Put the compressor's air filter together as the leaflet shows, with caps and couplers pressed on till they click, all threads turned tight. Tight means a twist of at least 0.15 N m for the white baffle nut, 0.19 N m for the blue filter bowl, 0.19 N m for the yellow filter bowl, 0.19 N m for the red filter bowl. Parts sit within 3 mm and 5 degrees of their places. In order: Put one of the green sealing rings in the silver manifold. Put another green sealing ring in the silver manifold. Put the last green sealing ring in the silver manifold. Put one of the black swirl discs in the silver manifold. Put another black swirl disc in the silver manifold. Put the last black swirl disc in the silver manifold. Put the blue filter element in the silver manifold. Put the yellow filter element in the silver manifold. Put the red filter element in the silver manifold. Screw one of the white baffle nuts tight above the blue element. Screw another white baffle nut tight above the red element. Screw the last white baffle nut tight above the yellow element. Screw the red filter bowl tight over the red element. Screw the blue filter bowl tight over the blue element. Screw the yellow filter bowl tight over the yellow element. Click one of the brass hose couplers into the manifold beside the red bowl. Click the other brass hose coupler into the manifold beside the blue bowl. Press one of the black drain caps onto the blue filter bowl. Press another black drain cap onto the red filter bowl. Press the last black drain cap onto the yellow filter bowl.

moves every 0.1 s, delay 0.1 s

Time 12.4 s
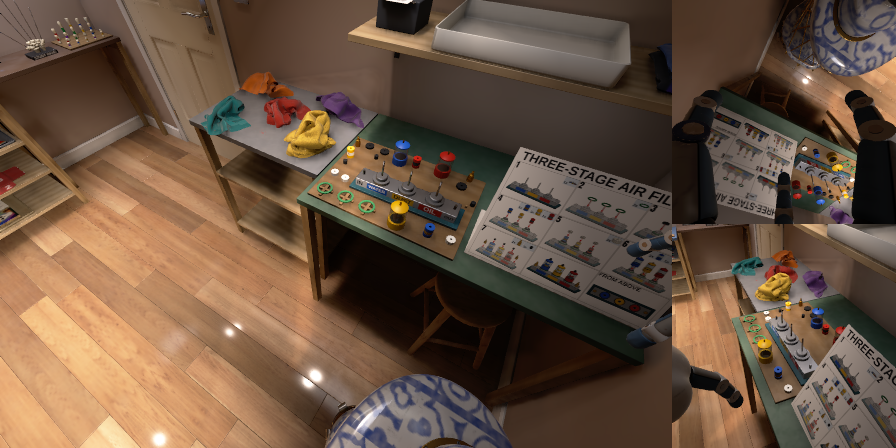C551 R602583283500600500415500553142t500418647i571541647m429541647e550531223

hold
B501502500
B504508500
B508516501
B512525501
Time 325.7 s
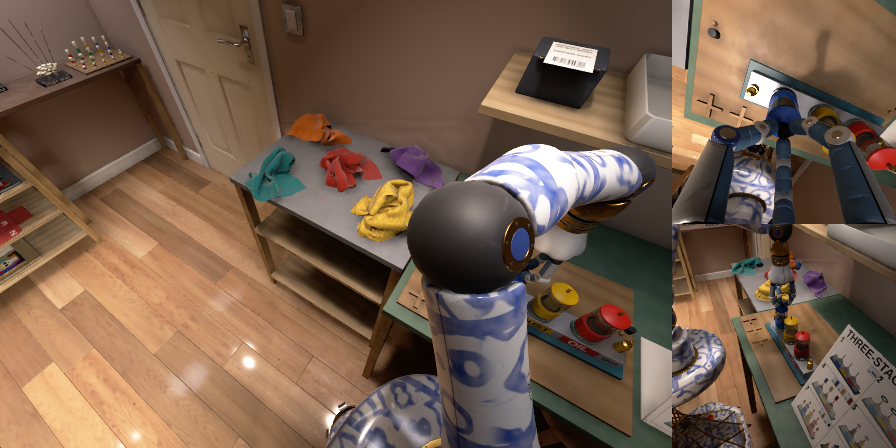C551 R595629324500600500578500438017t500483646i514508646m485508646e526550285

Rt500498500i502501500m499501500
Rm499501500
R500494500m499501500
R500489500i501501500
R500490500
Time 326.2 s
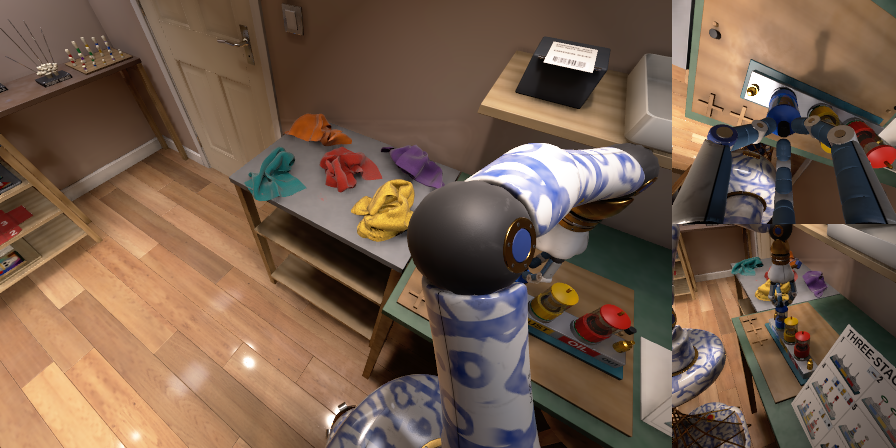C551 R595627324500600500578500438021t500481646i516509646m483509646e526550285

R500494501
R500497501
hold
hold
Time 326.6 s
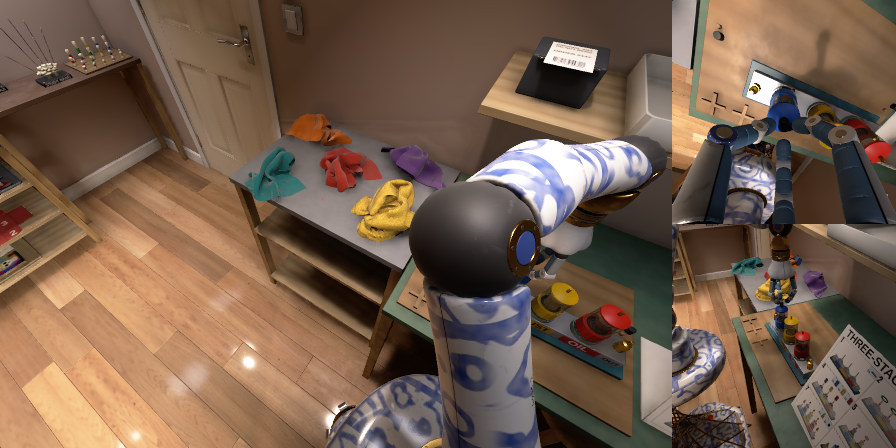C551 R595625325500600500578500438022t500481646i517510646m483509646e526549284

Rt500504500i497498500m504498500
hold
Ri497498500m504498500
Rt500504500i496498500m504498500
Ri497498500m504498500
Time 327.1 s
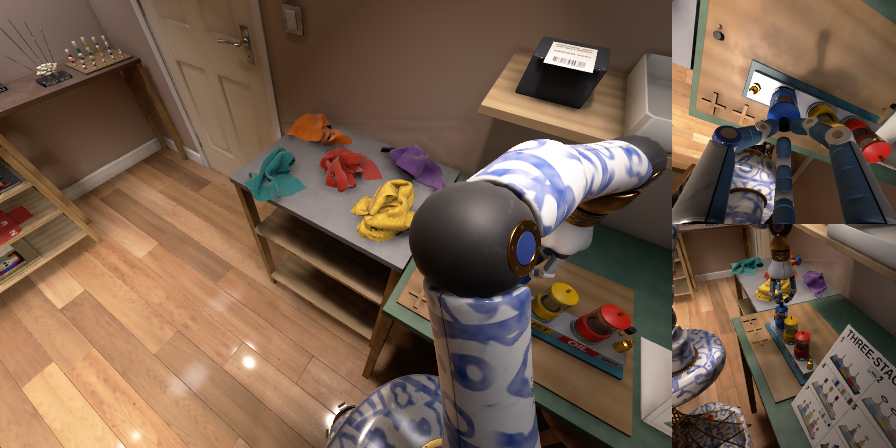C551 R595625325500600500578500438015t500485646i514508646m487507646e526549284

Rt500504500i496498500m504498500
Rt500504500i496498500m504498500
Ri496498500m504498500
Rt500504500i496497500m504498500
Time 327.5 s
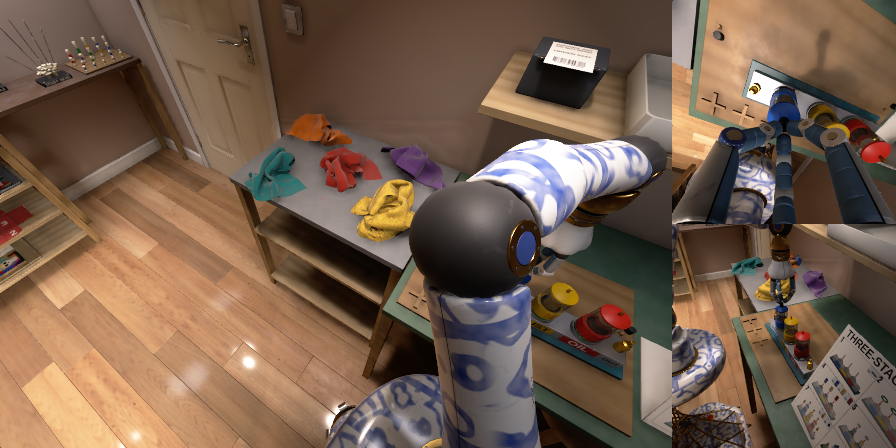C551 R595625325500600500578500438005t500490646i510506646m491505647e526549284

Rt500504501i496497500m504498500
Ri496497500m504498500
Rt500501499i497498498m503498498
R501501500t500505497i493496496m507496496
R501503499m507496496
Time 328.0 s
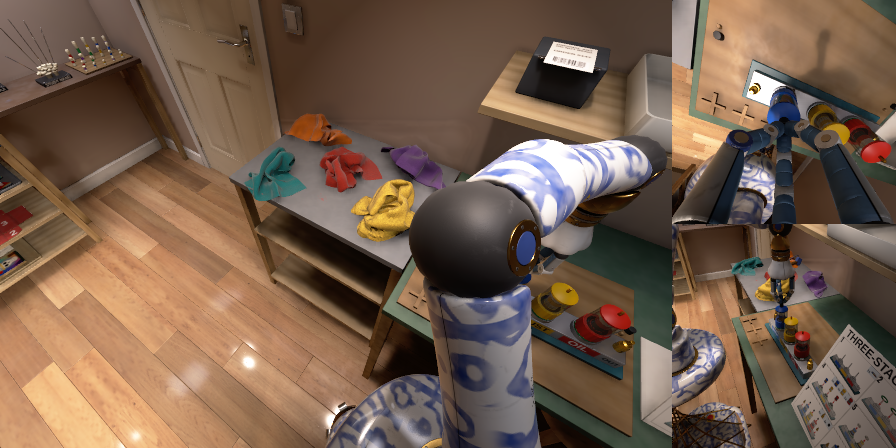C551 R595625325500600500578500438000t500492648i507504648m493504648e526549284

R500506499m507496497
R500508500
R500511501i494497497e498506506
R500513501
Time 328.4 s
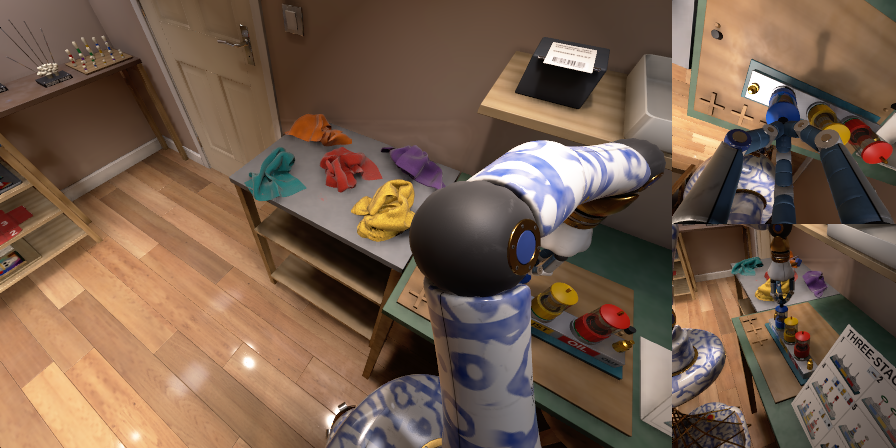C551 R596626325500600500578500438000t500492647i507503647m494503647e527549285

R499514501t500508497i490496496m509496496
Ri490496495
R500512502t500509496i489495494m510495496
R500507501t500510495i488494493m511494495
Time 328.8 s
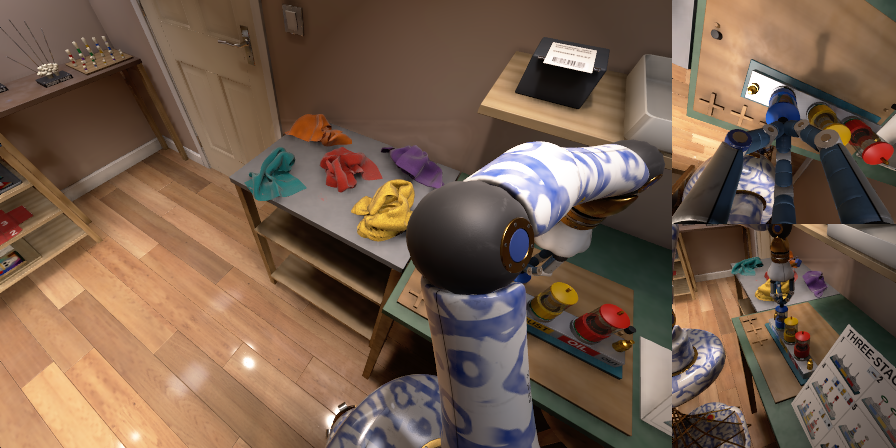C551 R596626325500600501578500438000t500492647i507503647m495502646e526550286

R500502501i486493492m512494494
R500499501t500511494m513493493
R499498501t500510495i487493492m512494493
Rt500502497i496498496m504498496
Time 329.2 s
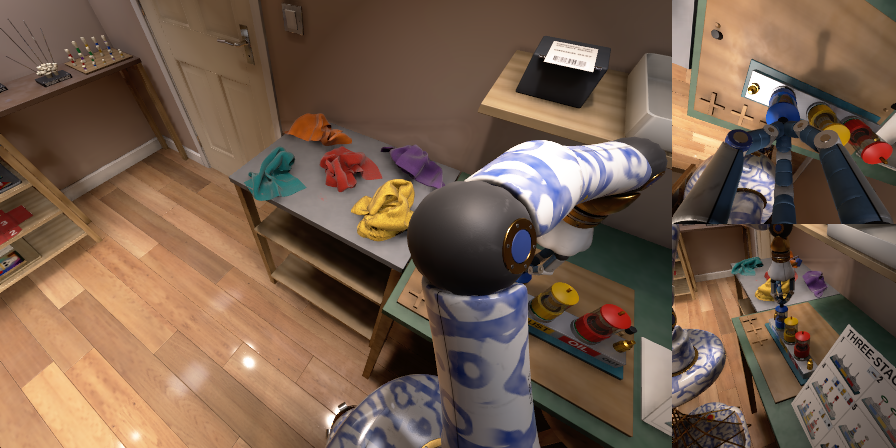C551 R596625324500600500578500438000t500493647i506503647m495503647e526550285

R500499500t500493499i505504499m494504499
Rt500489500i509506500m490506500
Rm490506501
hold
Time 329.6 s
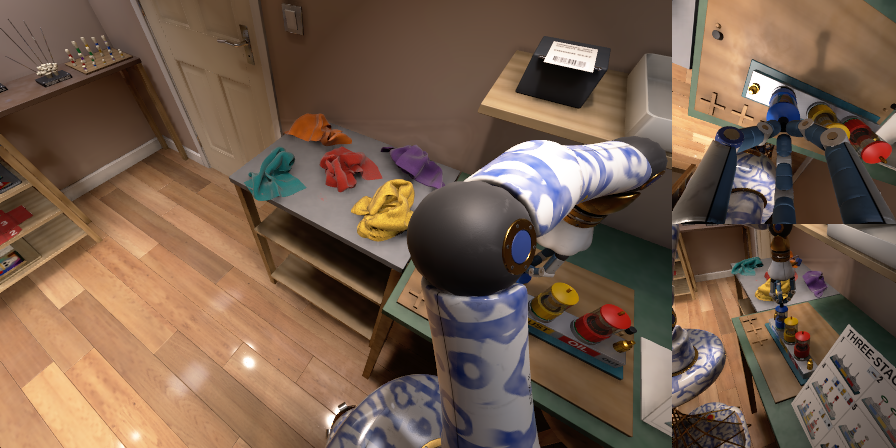C551 R596625325500600500578500438012t500485646i512507646m489507646e526549285

hold
hold
R500502500
R500508500
R500510500
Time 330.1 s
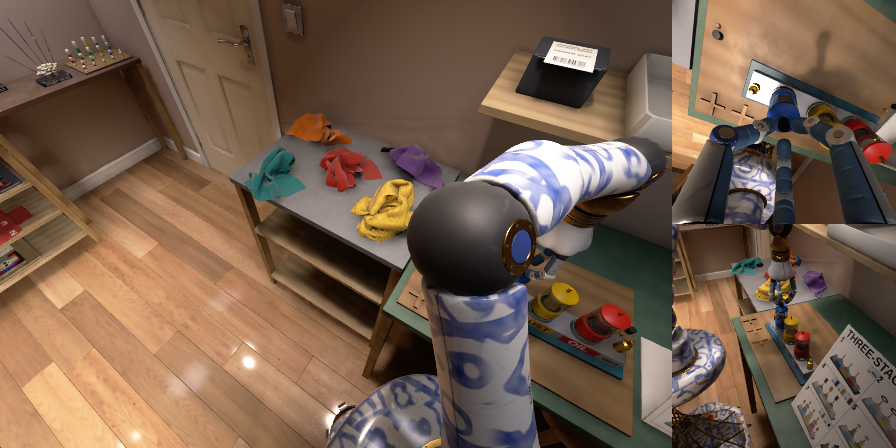C551 R595625325500600500578500438021t500482647i516509647m484509647e526550285

R500507500
R500504499
hold
hold
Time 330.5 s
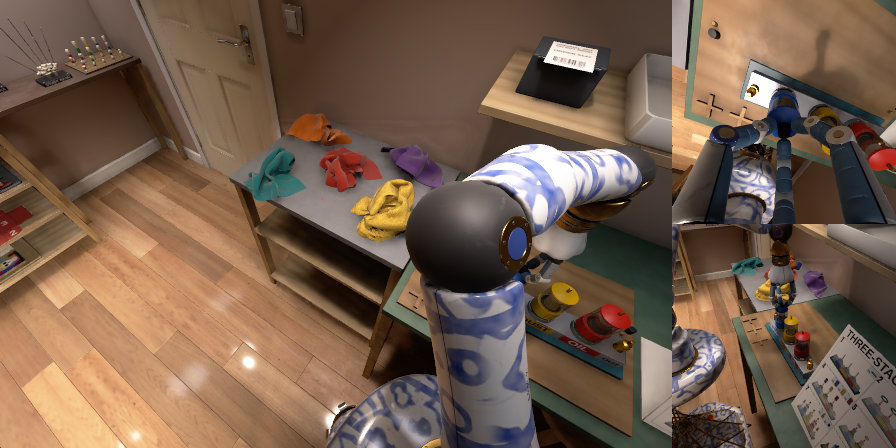C551 R595629325500600500579500438021t500482647i516509647m484509647e526550286

Rt500503500i497498500m502499500
Rt500505500i495497500m505497500
Rt500505500
Rt500501499i498498499m502499499
Rt500504498i494496497m505497497
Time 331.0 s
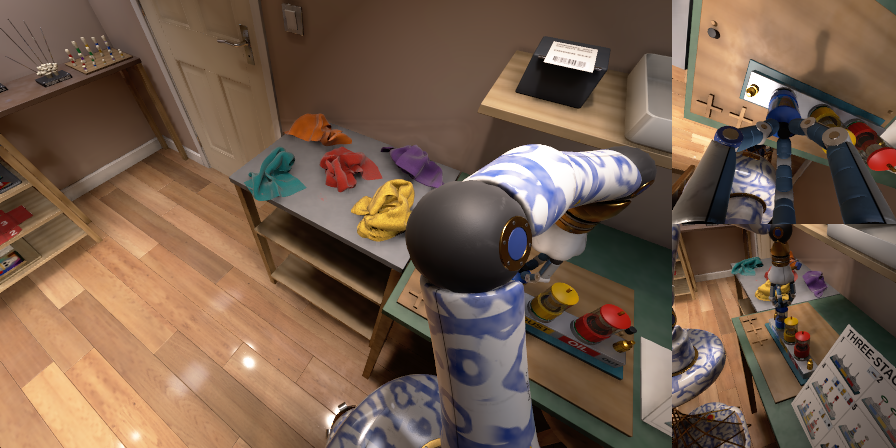C551 R595629325500600500578500438013t500485647i512507647m487508647e526550286

Rt500507496i491494494m508495495
hold
R500498500t500507497i491495495
R500497500
R500497500m508496496
Rt500508496i490494494m509495495
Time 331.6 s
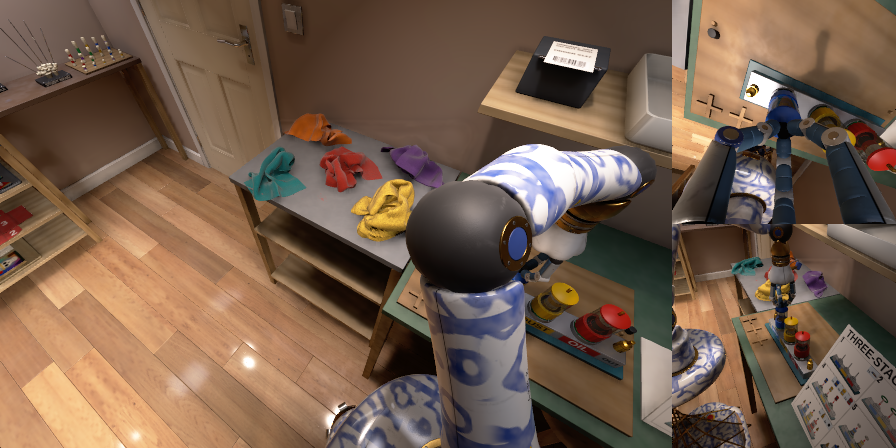C551 R595629325500600500578500438011t500486646i511507646m488506646e526550286

Rt500509496i489493494m510494495
Ri488493493m511494494
Rt500507497i490494495m509495496
Rt500503499i496498498m503498498
Rt500499500i501500500m499500500
Rt500499500i501501500m499501500
Rt500498499i502501499m499501499
Rt500498499i502501499m498501499
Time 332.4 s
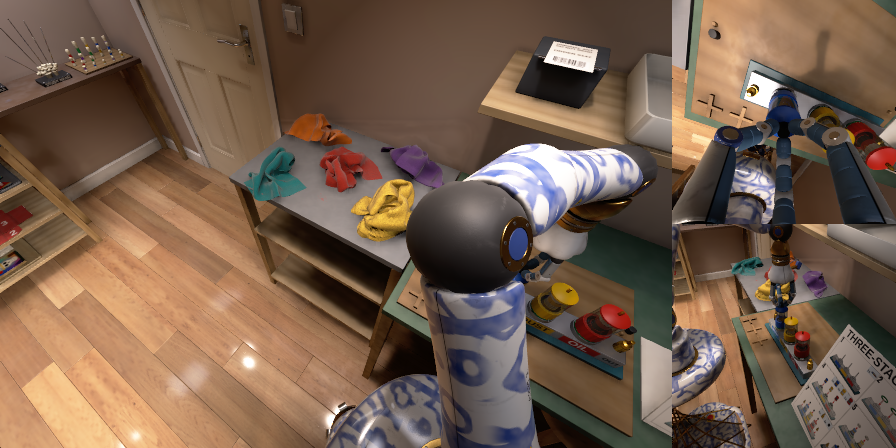C551 R595628325500600500578500438014t500485647i512508647m487507647e526550286

Rt500497500i503502500m497502500
Ri503502500
Rt500498500i503501500
Ri502501500
Rt500499500
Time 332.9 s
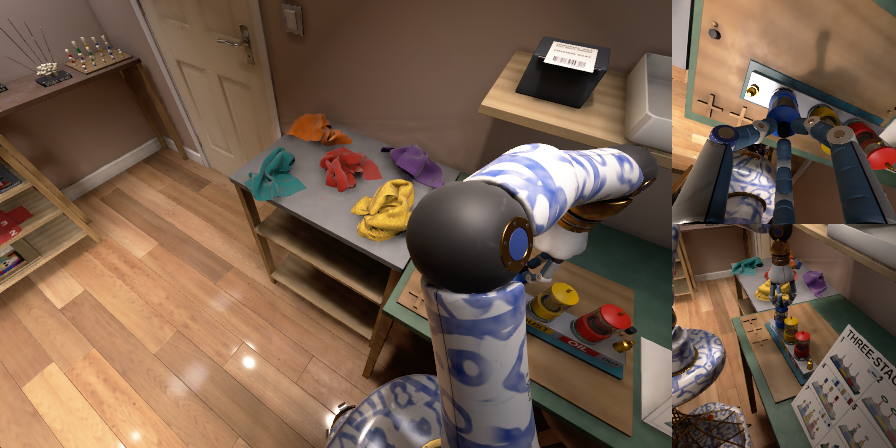C551 R595628325500600500578500438021t500482646i516509646m484509646e526550286

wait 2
R504492501501500502500
R510486501502499504500t500497500i502501500m497501500
R520487499501500503500
R528492497501503502500m498501500
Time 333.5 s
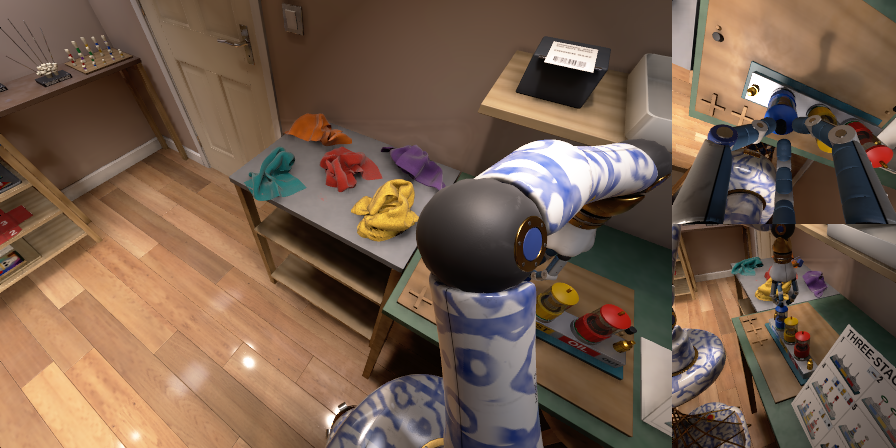C551 R597625325497600501579503438023t500480646i517510646m483509646e529549285

R536497495500505500500
R542501492500506499500
R547506491500507498500e531513518
R550510489499508498500
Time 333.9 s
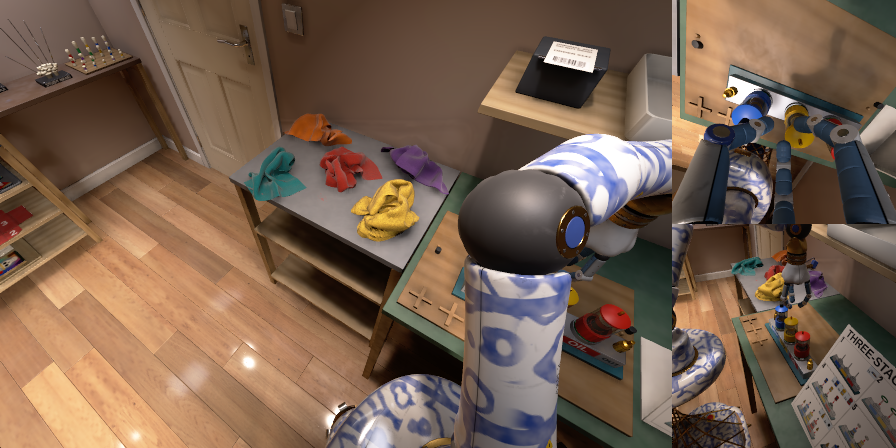C551 R612623323496600502575504434027t500478646i519511646m482510646e541551290

R552515488499510497500
R552518486499511497500
R550522485499512497500
R548526484499514497500e538526512
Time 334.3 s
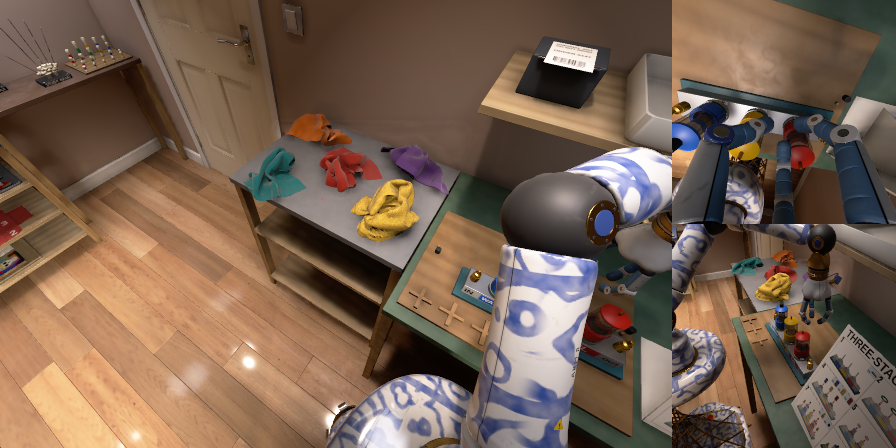C551 R635629318499600500564500423027t500478646i519511646m482510646e557559298

R545530483498517498500e536529511
R541533483498518498500e535528508
R535533483498517498500e530527505
R530531485498515498500e526525503
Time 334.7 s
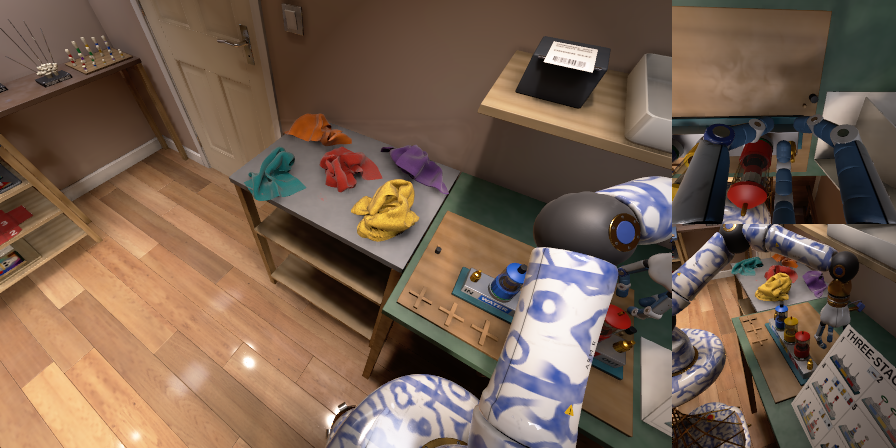C551 R655642311501600497544496410027t500478646i519511646m482510646e574571302

R523526487499512498500e520521502
R517521490499508498500e515516501
R509512495499504499500
hold
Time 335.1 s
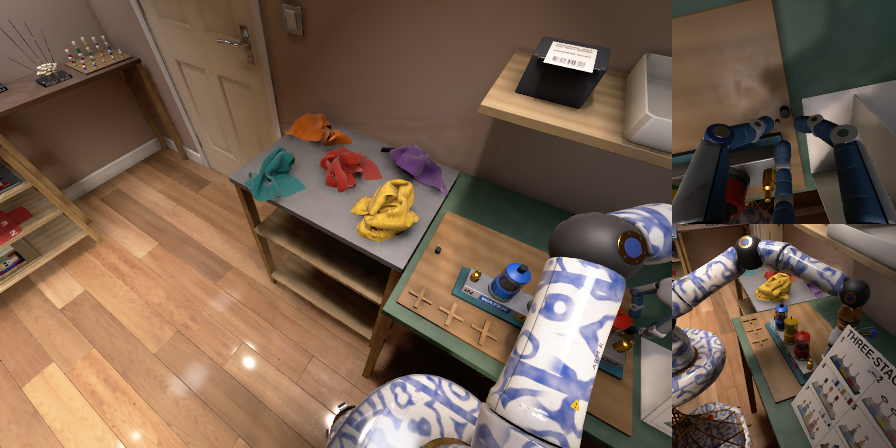C551 R666653305502600494527493404027t500478646i519511646m482510646e584580303

hold
hold
hold
R500508500501500498500
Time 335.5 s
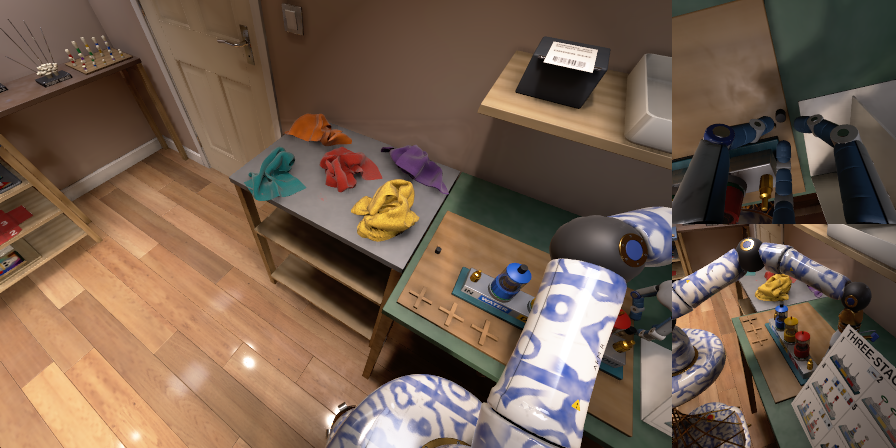C551 R666654305502600493526493404027t500478646i519511646m482510646e585581303

R500517501
R499518502502500499500
R499515501503500499500
R500509500502500500500
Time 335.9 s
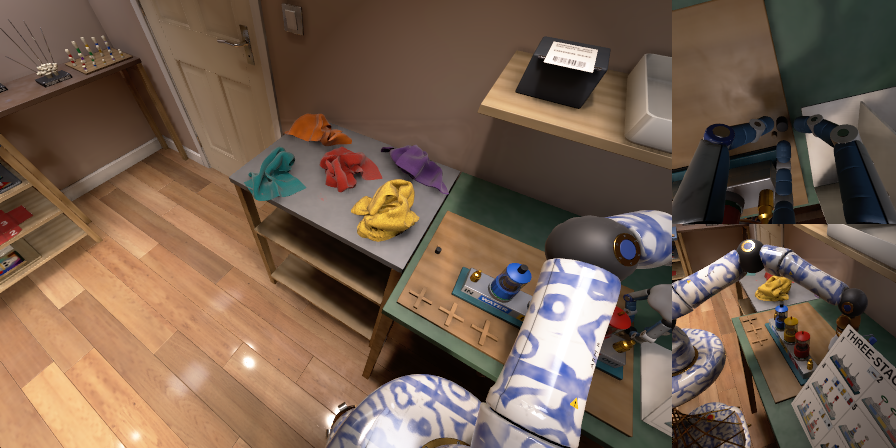C551 R666660305504600495526494404027t500478646i519511646m482510646e585582304

R500504500502500501500
hold
hold
hold
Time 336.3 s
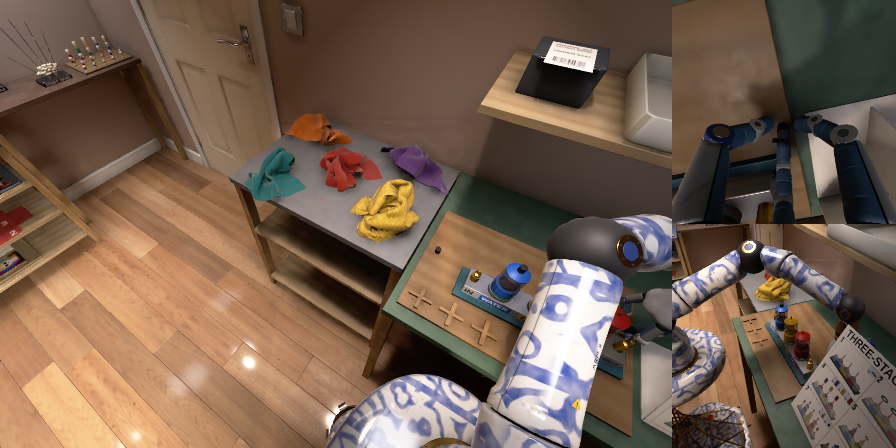C551 R666663306504600498526497403027t500478646i519511646m482510646e585583303

Rt500505500i496497500m504498500
Rt500510500i491495500m508495500
Rt500502500i497498499m504498499
Rt500501500i499500500m501500500
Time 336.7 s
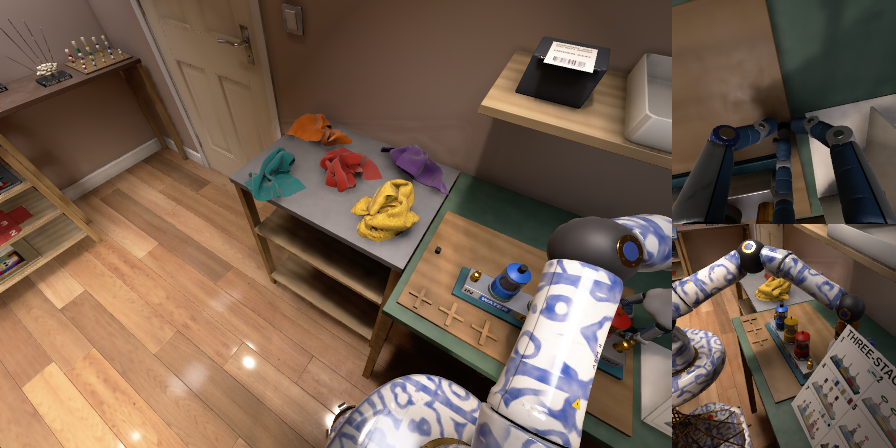C551 R666663306504600498526497403016t500485646i514508647m486508647e585582303

Rt500504500i497498500m503498500
Rt500504499i496498499m504498499
Rt500501500i499499500m501500500
Rt500501499i498499499m502499499
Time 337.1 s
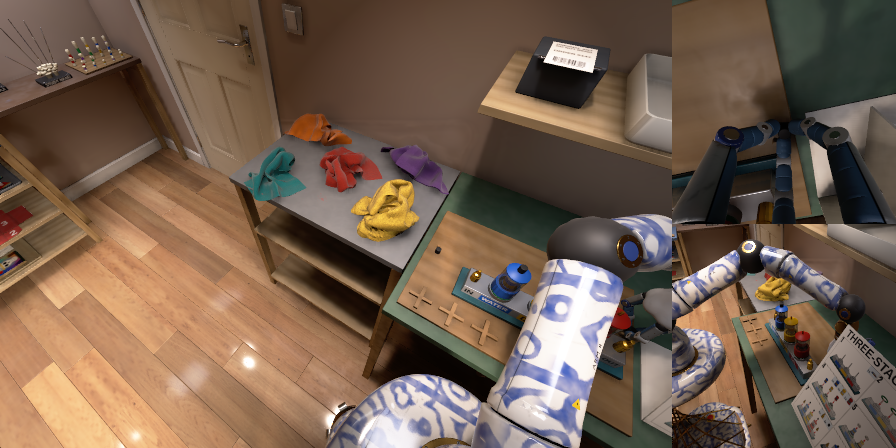C551 R666663306504600498526497403012t500486646i512507647m488507646e585582303

Rt500506498i493496497m506496497
Rt500509496i489494494m511493494
Rt500509496i488493493m512493493
hold
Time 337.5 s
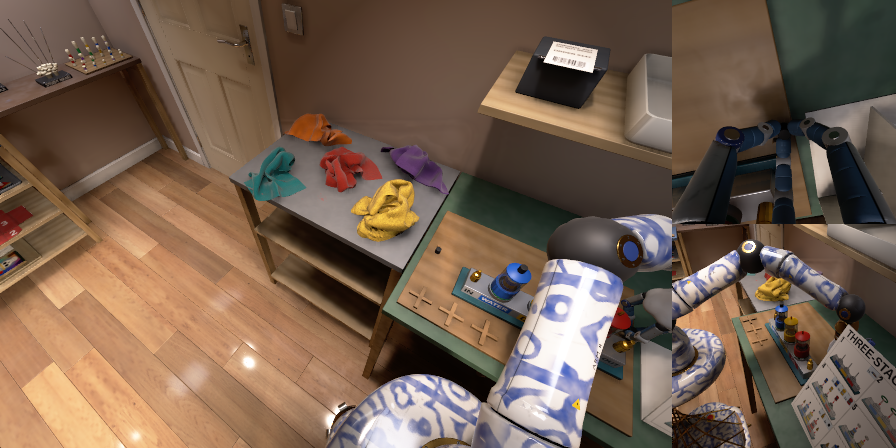C551 R666663306504600498526497403010t500487646i511507646m488506646e585582303

hold
R500495500m511495494
R499489500
R491479500498500499500
